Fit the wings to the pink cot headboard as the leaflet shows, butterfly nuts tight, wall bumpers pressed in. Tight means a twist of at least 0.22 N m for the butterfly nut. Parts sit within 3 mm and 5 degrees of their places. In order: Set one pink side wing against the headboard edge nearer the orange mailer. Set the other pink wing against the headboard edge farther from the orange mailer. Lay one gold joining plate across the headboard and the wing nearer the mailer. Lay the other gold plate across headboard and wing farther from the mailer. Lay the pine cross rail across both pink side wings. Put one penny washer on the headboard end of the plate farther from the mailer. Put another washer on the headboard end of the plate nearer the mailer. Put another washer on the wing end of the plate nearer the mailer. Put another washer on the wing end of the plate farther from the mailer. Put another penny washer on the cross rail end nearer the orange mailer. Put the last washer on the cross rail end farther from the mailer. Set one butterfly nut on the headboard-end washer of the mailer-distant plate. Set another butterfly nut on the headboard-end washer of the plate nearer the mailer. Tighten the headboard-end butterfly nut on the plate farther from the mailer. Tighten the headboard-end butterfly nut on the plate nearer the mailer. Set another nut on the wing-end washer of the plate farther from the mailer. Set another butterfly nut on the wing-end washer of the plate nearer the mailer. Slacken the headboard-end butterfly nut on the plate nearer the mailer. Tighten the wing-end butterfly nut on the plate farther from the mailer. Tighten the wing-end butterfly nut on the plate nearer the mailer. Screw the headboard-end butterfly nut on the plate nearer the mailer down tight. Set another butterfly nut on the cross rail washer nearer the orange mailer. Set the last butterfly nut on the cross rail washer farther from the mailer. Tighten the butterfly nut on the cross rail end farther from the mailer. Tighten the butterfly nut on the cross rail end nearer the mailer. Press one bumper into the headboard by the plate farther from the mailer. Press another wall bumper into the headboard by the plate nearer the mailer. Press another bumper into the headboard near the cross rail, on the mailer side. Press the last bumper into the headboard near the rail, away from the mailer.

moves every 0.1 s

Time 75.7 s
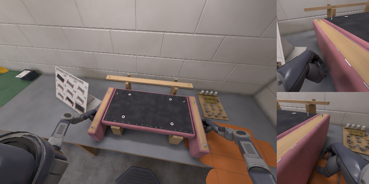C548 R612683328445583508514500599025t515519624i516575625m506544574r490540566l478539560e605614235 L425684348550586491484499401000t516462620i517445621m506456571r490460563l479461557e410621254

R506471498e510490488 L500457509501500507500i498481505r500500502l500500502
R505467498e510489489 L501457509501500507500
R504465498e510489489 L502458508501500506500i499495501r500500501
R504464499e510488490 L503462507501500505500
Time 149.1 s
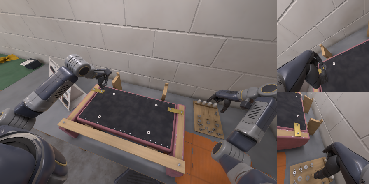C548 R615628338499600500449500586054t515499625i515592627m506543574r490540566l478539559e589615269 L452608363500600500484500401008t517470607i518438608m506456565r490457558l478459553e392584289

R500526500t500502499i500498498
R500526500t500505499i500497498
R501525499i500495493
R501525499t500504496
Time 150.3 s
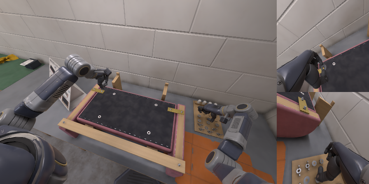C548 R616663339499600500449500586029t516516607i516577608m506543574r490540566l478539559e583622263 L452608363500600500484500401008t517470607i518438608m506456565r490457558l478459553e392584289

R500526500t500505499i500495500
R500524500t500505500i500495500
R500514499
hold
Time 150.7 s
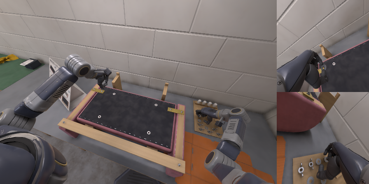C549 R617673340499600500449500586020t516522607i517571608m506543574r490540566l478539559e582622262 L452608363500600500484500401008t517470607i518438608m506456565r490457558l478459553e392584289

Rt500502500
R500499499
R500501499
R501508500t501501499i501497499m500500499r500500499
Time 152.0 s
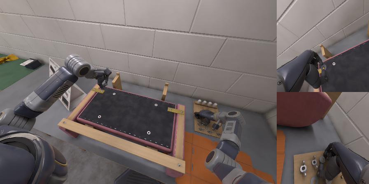C549 R617681340500600500449500586018t517524607i517570607m506543575r490540566l478539559e583622263 L452608363500600500484500401008t517470607i518438608m506456565r490457558l478459553e392584289

hold
R500499499500499500500i500495500
Ri501495500
Rt500501500i501495500
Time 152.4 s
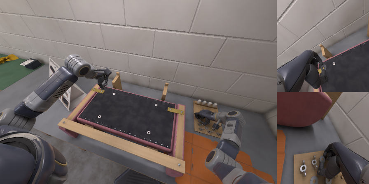C549 R617681340500600500448500586010t517529607i518565608m506543575r490540566l478539559e583622263 L452608363500600500484500401008t517470607i518438608m506456565r490457558l478459553e392584289

Rt500502500i500497500
Rt500498499i500499499
Rt500501498i500497498m500500498r500500498l501500499
Rt501502498i501496497m500500497r500500497l501500497
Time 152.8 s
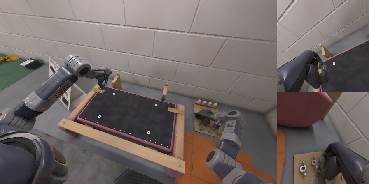C549 R617681340500600500448500586010t517528606i518564608m506543574r490540566l479539559e583622263 L452608363500600500484500401008t517470607i518438608m506456565r490457558l478459553e392584289

Ri501495498m500500497r500500497
Rt500503499m500500497r500500497
Rm500500497r500500497l500500498
Rm500500497r500500497l500500498
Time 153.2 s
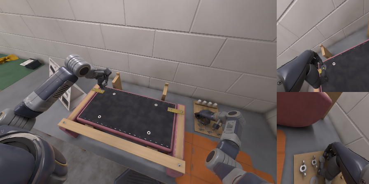C548 R617681340500600500448500586010t517529606i518564608m506544570r490540562l479539556e583622263 L452608363500600500484500401008t517470607i518438608m506456565r490457558l478459553e392584289

Rm500500497r500500497l500501498 L501500501
R500496499 L507500512
R500492499m500500497r500501498l500501498 L513500524
R499490500500501500500t500503499i500496499 L516499529
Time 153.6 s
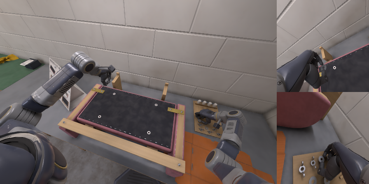C548 R617679340500600500449500586008t517530606i518562607m506544566r490540559l479540553e583622263 L456608371500600499484499401008t517470607i518438608m506456565r490457558l478459553e395583294

R497486500500502500500m500501498r500501498l500501498 L515499528
R491473504500506500500i501496499r500501499 L509500516
R484461508500510500500i501495498m500501499
R480455509500512500500 L498499498
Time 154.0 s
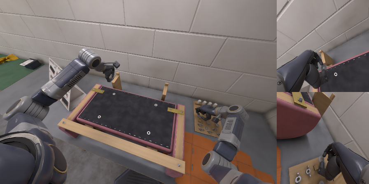C549 R612666343500600500459500591008t517530606i518562608m506545565r490541558l478541552e579624261 L459608377500600499484499401008t517470607i518438608m506456565r490457558l478459553e399582300

R479455509500513500500
R480456510500513500500
R481457510500513501500
R482457510500513501500
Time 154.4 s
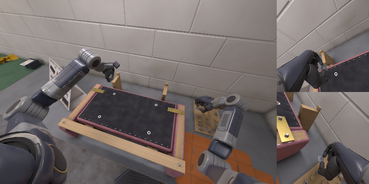C549 R603646347500600500478500598008t517530606i518562608m506545565r490541558l478541552e575625262 L459608377500600500484500401008t517470607i518438608m506456565r490457558l478459553e400582300

R482456510500513500500
R481456509500513500500
R480456509500513500500
R480456510500512500500
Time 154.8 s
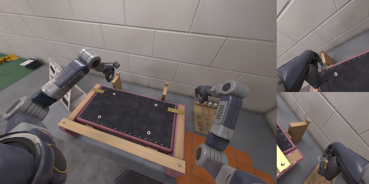C549 R595626352500600500498500600008t517530606i518562608m506545565r490541558l478541552e574622269 L459608377500600500484500401008t517470607i518438608m506456565r490457558l478459553e400582300

R481456510499512501500
R482456510499513501500
R483459509500512500500
R489474504500507500500
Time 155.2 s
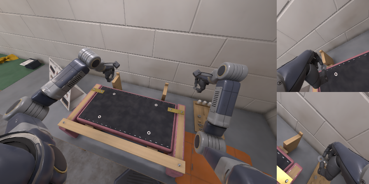C549 R587608357500600500516500599008t517530606i518562608m506545565r490542558l478541552e574615280 L459608377500600500484500401008t517470607i518438608m506456565r490457558l478459553e400582300

hold
hold
hold
R501500499
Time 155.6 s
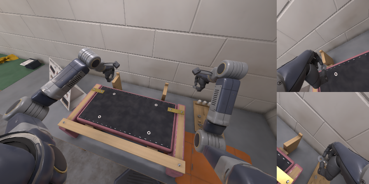C549 R587608357499600500516500599008t517530606i518562608m506545565r490542558l478541552e574614281 L459608377500600500484500401008t517470607i518438608m506456565r490457558l478459553e400582300

hold
L500499499
R500500500
hold
hold
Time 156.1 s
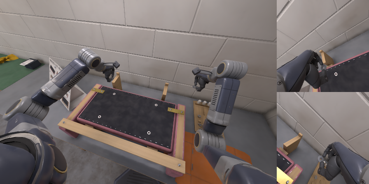C549 R587608357499600500516501599008t517530606i518562608m506545565r490542558l478541552e574613281 L459608377500600500484500401008t517470607i518438608m506456565r490457558l478459553e400582300

hold
B499503499
B498512494
B495525488
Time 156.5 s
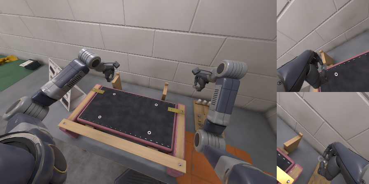C549 R586608357499600500516501599008t517530606i518562608m506545565r490542558l478541552e573613282 L458608377499600500484500401008t517470607i518438608m506456565r490457558l478459553e399582299

B493537483
B491546479
B490552476
B489555474
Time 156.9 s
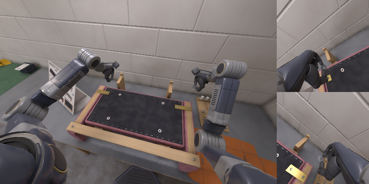C548 R587607357500600500516500599008t517530606i518562608m506545565r490542558l478541552e577613283 L459608377500600500484500401008t517470607i518438608m506456565r490457558l478459553e402582299

R502500499 B490555474
B490551476
B491544479
B493535483
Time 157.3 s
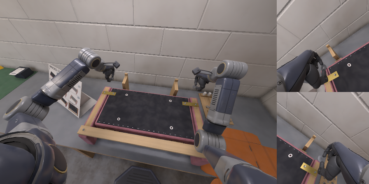C549 R587607357500600500516500599008t517530606i518562608m506545565r490542558l478541552e577613282 L459608377500600500484500401008t517470607i518438608m506456565r490457558l478459553e403582300

B496524489
B498511495
hold
hold
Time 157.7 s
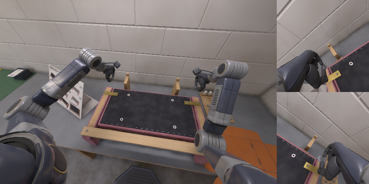C549 R588608357500600500516501599008t517530606i518562608m506545565r490542558l478541552e575613281 L460608377500600500484500401008t517470607i518438608m506456565r490457558l478459553e401582300

hold
hold
hold
hold
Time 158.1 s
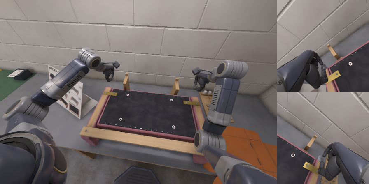C549 R587608357500600500516500599008t517530606i518562608m506545565r490542558l478541552e574613281 L459608377500600500484500401008t517470607i518438608m506456565r490457558l478459553e400582300

hold
Rt501503498i501496498r499501499
hold
hold
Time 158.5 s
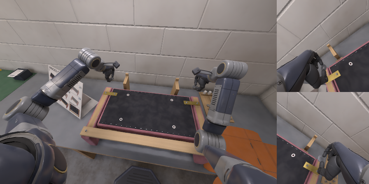C549 R587608357499600500516501599008t518531606i518562608m506545565r490542557l478541552e574613281 L459608377500600500484500401008t517470607i518438608m506456565r490457558l478459553e399582300

R500513498 L499513499
R501532498 L498532499
R502542498 L497542499
R502544498 L498543499e502520489
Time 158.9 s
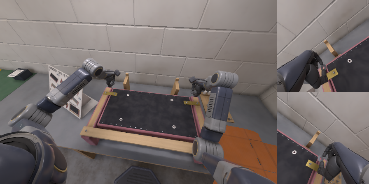C549 R588622357499600499516501599008t518531606i518562608m506545565r490542557l478541552e572619275 L458622377500600499484499401008t517470607i518438608m506456565r490457558l478459553e400589297

R502544497 L498542499e502518489
R502543497500499500500 L498542499e505520489
R501534498 L499534498500499500500e505516492
R501521498 L499521498
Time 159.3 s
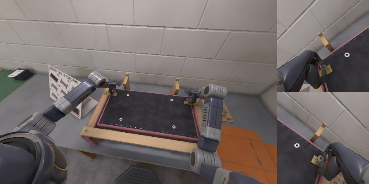C549 R588638356499600499515501599008t518531606i518562608m506545565r490542557l478541552e569625266 L457638377500600499485499401008t517470607i518438608m506456565r490457558l478459553e402597292

R501512498 L500511499
R500509499 L500508499
R500505499 L500505499
R500501499
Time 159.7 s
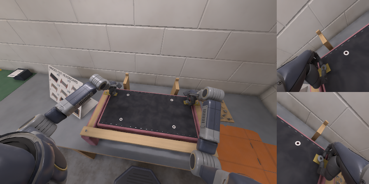C549 R588642356499600499515501599008t518531606i518562608m506545565r490542557l478541552e568626264 L457642377500600499485499401008t517470607i518438608m506456565r490457558l478459553e402599291

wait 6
L500500499
R500501499 L500502499
R500503499 L500503499
R500503498 L500503499
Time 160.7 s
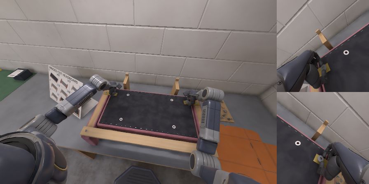C549 R588643356499600499515501599008t518531606i518562608m506545565r490542557l478541552e568626264 L457643377500600499485499401008t517470607i518438608m506456565r490457558l478459553e403599291

R500503499 L500503498
R500503499 L500502498
hold
hold
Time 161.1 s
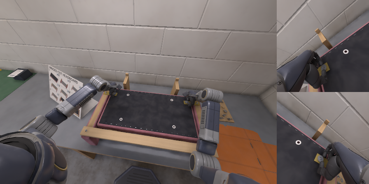C549 R588644356499600499515501599008t518531606i518562608m506545565r490542557l478541552e567626263 L457644377500600499485499401008t517470607i518438608m506456565r490457558l478459553e403600290

hold
R501500499 L501500499t500499499i501503498
R501501499t499502499i500496499 L501501499t500499500i500501500
R500501499t500501500i500499500 L500501499t500502500i500498500
R500502499t500499500i500501500 L500501499t500501500i500499500
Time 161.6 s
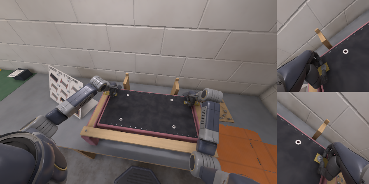C548 R588645356499600499515501599006t518532606i518561608m506545565r490542557l478541552e567626263 L457645377500600499485499401010t517471607i518438608m506456565r490457558l478459553e403600290

R500501499t501496500i500505500m500500501r500500501l500500501 Lt500502500i500498500
Rt499492500i499509500m500499505r500499504l500500503 Lt499506501i499492500m500501504r500500502l500501502
Ri499509500m500500506l500499503 Lt500505500m500500506r500499504l500501504
Ri499505499m500500506l500500503 Lt500503499i499495499m500501507r500502506l500501503
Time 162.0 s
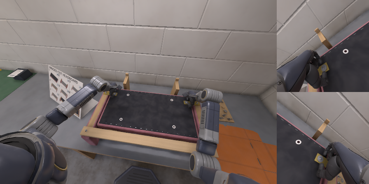C549 R588645356499600499515501599018t517524606i517570608m506544570r490541561l478541555e567626263 L457645377500600499485499401018t517476608i517430608m506456569r490457560l478460555e403600290

Rm500500505r500500502l501498504 Lm500500505r500501504
R500498498i500499500r500500502 L500497499t500500499m500500504l500500502
R500491499r500500502l501499503 L500489498r500500502
R500483500500501500500r500500502 L500478497
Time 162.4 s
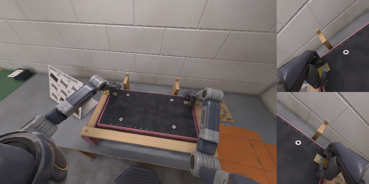C549 R588643356499600499515501599018t517524606i517570608m506544573r490541563l479539558e568626264 L457642377500600499485499401018t517476606i517430608m506456574r490459564l478460557e403600290

R500474505501504500500m500500501r500500502 L497465490l501500502e490486502
R499467512501507500500l500500501 L494456483501501500500r500501501e485482498
R498463516500510500500r500500501 L492452479e485482496
R498461519500512500500r500499501 L492452478r500501501e487482497
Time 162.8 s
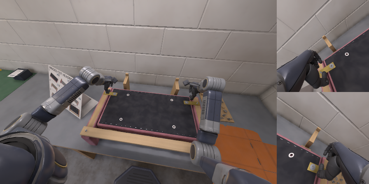C549 R587628362499600500528500596018t517524606i517570608m506544574r490541565l478539560e569621272 L454623370500600501484501401018t517476606i517430608m506456574r490460566l479461559e397593289

R498461520500513500500 L493452478e488480499
R498462520500513499500r500499501 L493455479e489480500
R498462520500512499500 L496472486
R498464518501511500500
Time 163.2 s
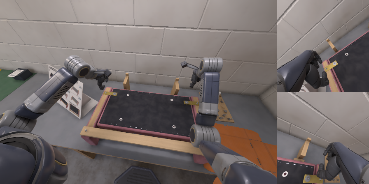C548 R587611372500600500546500589018t517524606i517570608m506544574r490540566l478539560e570610287 L452608363500600501484501401018t517476606i517430608m506456574r490460566l479460559e392586288

R499477511501507500500
hold
L501499499
hold
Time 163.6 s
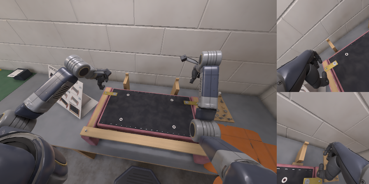C549 R586607374500600500549500587018t517524606i517570608m506544574r490540566l478539560e569606290 L452608363500600500484500401018t517476606i517430608m506456574r490460566l479460559e392586288

hold
hold
R501500499
hold
R501500498
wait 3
